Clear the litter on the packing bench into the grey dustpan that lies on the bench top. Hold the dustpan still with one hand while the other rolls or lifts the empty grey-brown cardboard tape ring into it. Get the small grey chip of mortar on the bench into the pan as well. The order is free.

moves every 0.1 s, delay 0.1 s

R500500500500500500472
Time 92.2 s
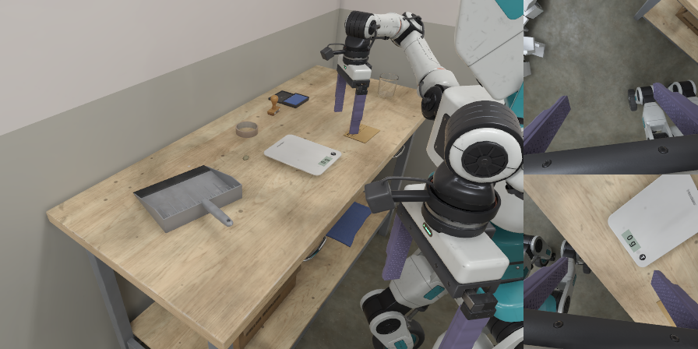C535 R560627503500600500485500599128e609576558 L549609329500600500485500599128e618560305

R497502507500501501500 L495503507500502502500e496503499
R492504518500502502500e505517506 L487506518501505504500e491506498
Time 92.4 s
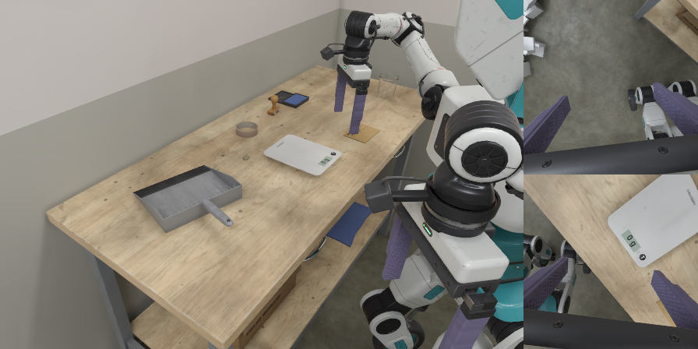C535 R560627504500600500485500599128e609576558 L549609330499600500485500599128e618560305

R487506528500504504500e507526509 L482509527501507506500
R485507533501505505500e511524508 L479511531501509509500
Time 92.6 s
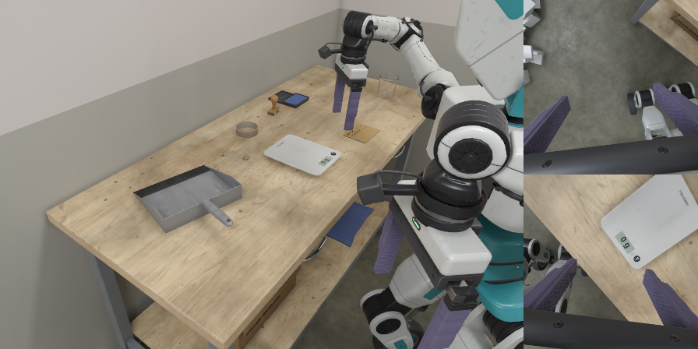C535 R558628509498600500487500599100e610580559 L545611334496600501490499599128e616561305

R485508535502505505500e520506503 L477511534501511510460
R483508540502506506500e530492499 L474512537502512511460
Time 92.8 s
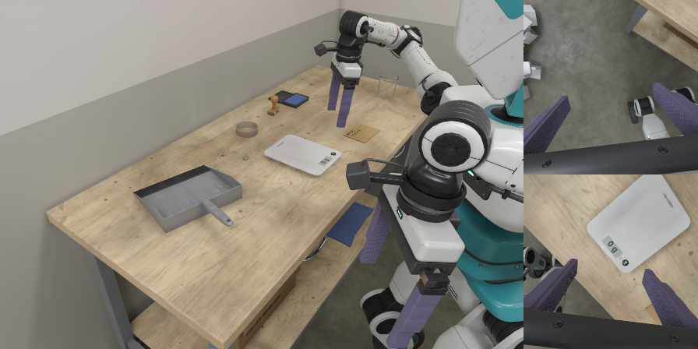C535 R554630516494600500491499600100e612586561 L541614342489599502498498600118e614561306

R480509545502507507500e531490498 L471513541502513512460
R478510547501507508500 L471513544502513513468
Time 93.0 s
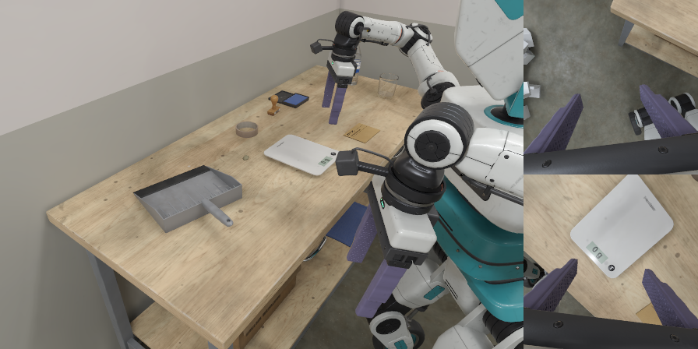C535 R550632525489599501496498600100e618585561 L535616350481598504507497600088e611561307

R476510546501507508500 L471513545503514513500
R474510544502507508500 L471514544503514513500
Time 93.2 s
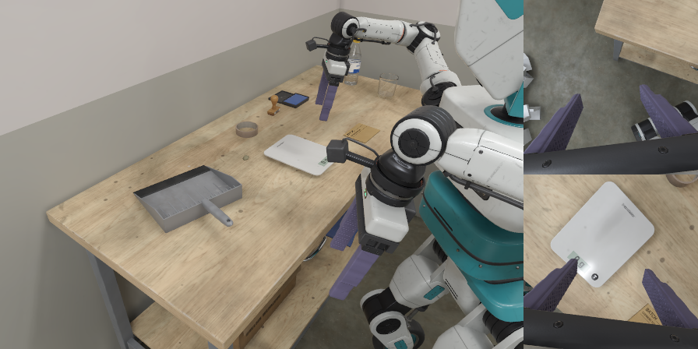C535 R545634536484599502501498600100e624583560 L528619360473596508518497598088e607560309

R471510542502507507500 L470514543502513513500e481502511
R467510539502507508500 L470513544502513513500e480501513
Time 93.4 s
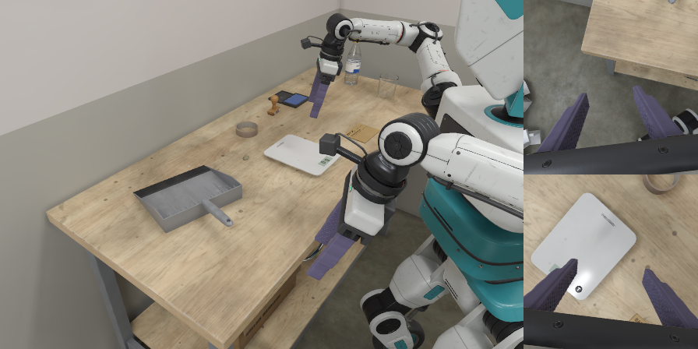C535 R539636545479598504507497600100e626583560 L522623370465593513529498596059e603562311

R463511536502507508500 L471513544502514513500e479504512
R459511530502508508500 L471513544503514513500e477506513
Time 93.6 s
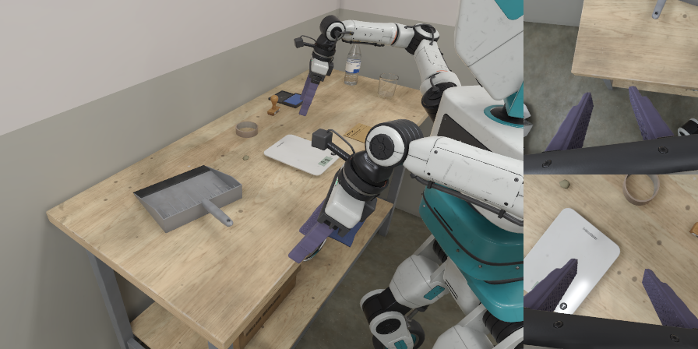C535 R532639553474596506512497599100e624585561 L515626380458589518538500592056e598562314

R455511525502508508500 L471513544503514513500e477507515
R452510519501507508500 L472512544502514513500
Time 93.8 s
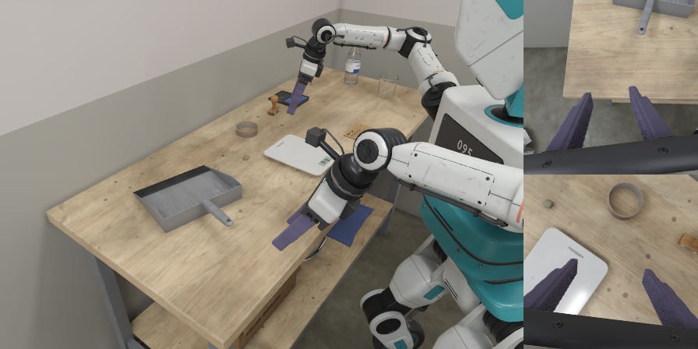C535 R523641560469595509518497598100e619587562 L509629390452584524548502588056e593563317

R450511514501507508500 L472512544502514513500
R450512512502507508500 L471513544502513513500
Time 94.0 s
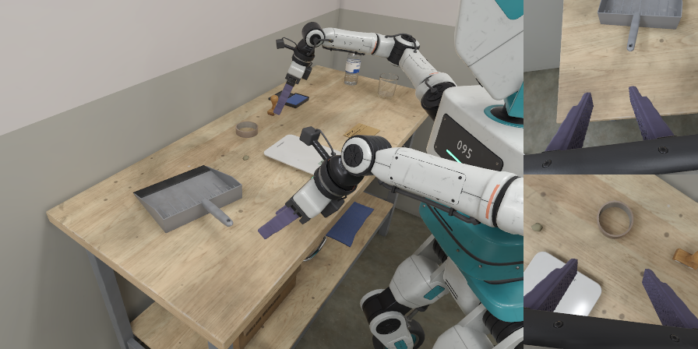C535 R512644564465593510523498597100e612593562 L503631400447579531557506582056e588564321

R451514510502507508500 L471514544502513513500
R455516509501507508500 L472513544503514513500e476516522
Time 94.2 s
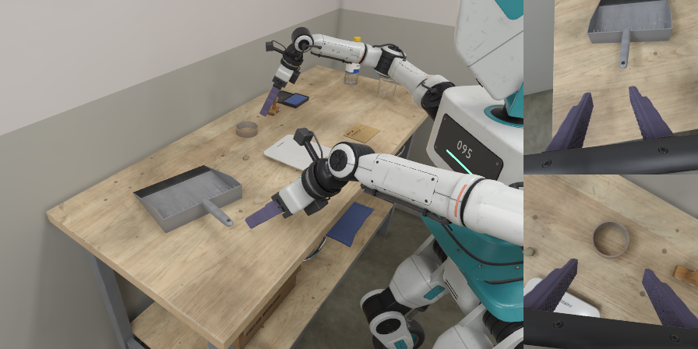C535 R501647566460591513528498596100e603602562 L497635410444574537564511576056e582568326

R461516508501506507500 L473513543503514513500
R472514506501505505500 L475514540502513513500
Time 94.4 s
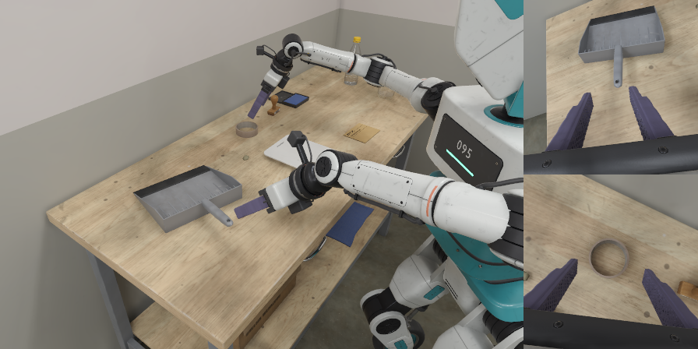C535 R492650568457589516533499594100e595610559 L491637420442568545571515569056e576571331

R482512504501503504500 L477513536501511511500
R491507502 L482510527501508508500
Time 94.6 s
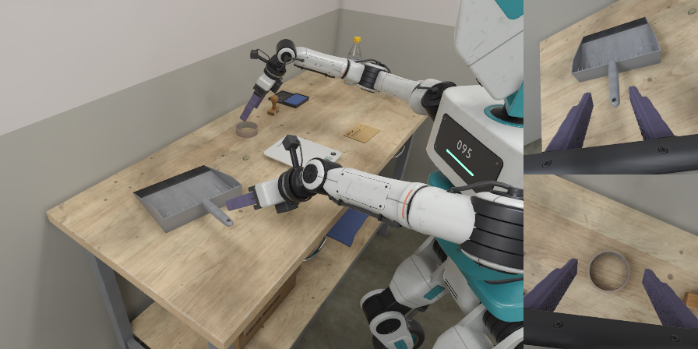C535 R487653569455587518536500593100e590614557 L486641429441562552576521562056e571576336

L487507518501505506500
L493503508
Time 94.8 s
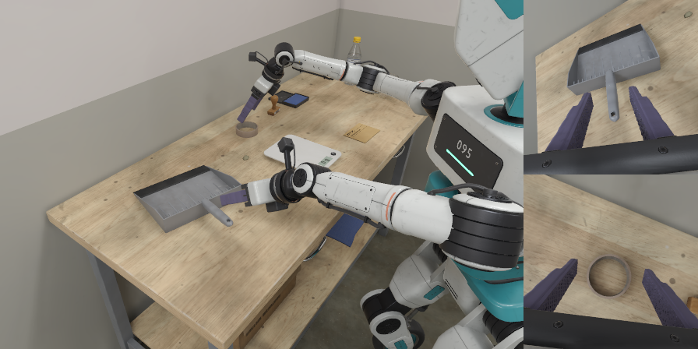C535 R485655570454587518536500593100e589615557 L482643434441559555578525558056e568580340

L497501502
hold
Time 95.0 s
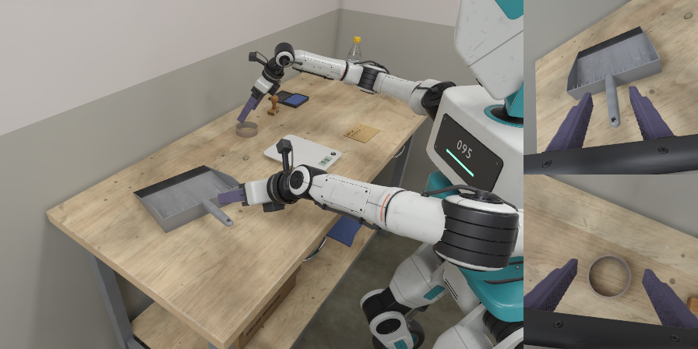C535 R485655570454587518536500593100e589615557 L481643436440557556578526557056e567582342

hold
hold
hold
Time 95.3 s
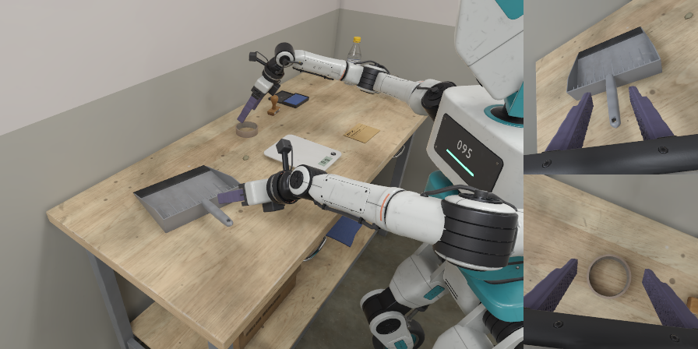C535 R485654570453587518536500593100e589615557 L481644436440557556578526557056e566582342

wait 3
L496510499
R500503500 L492521499
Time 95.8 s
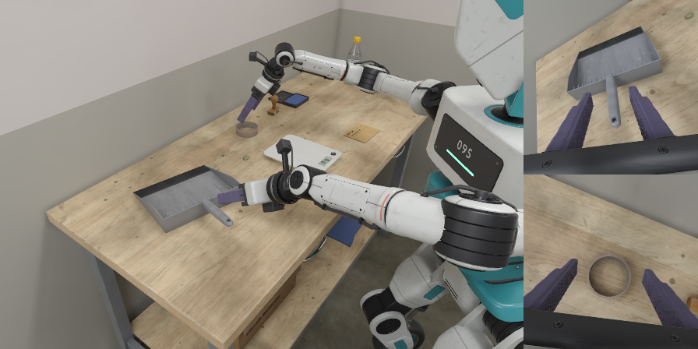C535 R485654570453587518536500593100e590615557 L481644436440557556578526557056e566582342

R499514501 L490529500
R499526502500500500497 L490531500
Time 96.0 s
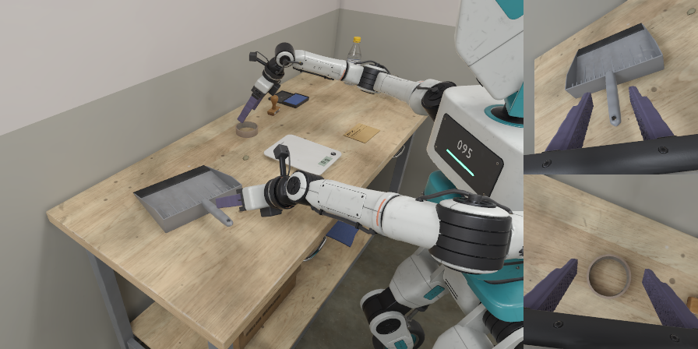C535 R485655570453587518536500593100e590615557 L479648436440557556578526557056e565585343

R500529502 L492526499
R500526501 L493519499
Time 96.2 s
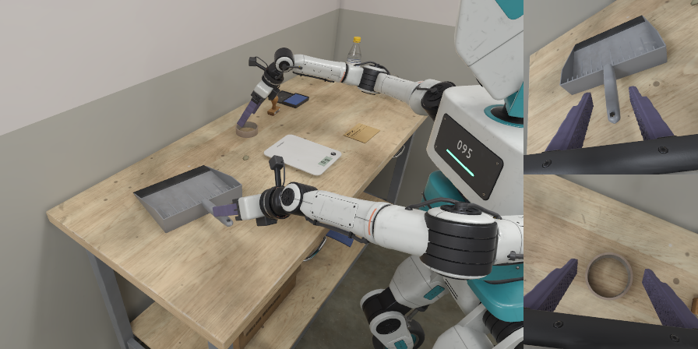C535 R485661570454587518536500593100e590616557 L477655436440557556578526557056e564590345

R500520500500500500497 L495514499
R500516500 L496511499
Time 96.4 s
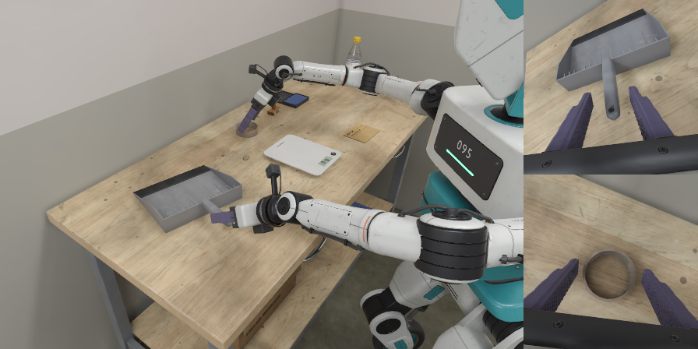C535 R485666570453587518536500593097e591617557 L476660436440557556578526557056e563593346

R500509500 L498507500
hold
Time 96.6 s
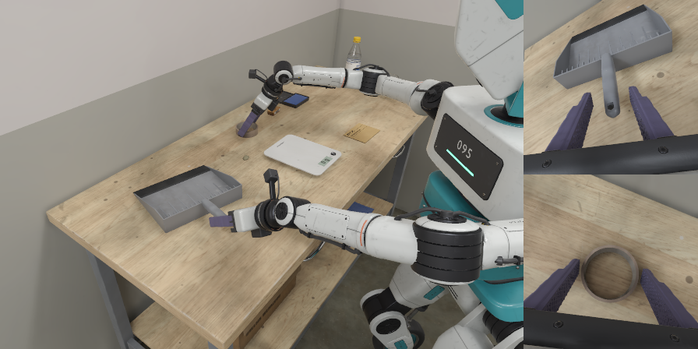C535 R485670570453587518536500593094e591617557 L475662435440557556578526557056e562595347

hold
R500499500500500500497 L500500500500501500460
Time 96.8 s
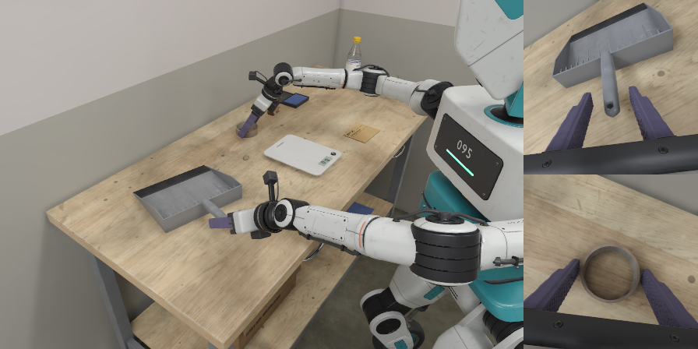C535 R485671570453587518536500593094e591617557 L475663435440557556578526557056e562595347

R500500500500500500496 L500500500500501500460
R500500500500500500497 L500499500500500500460
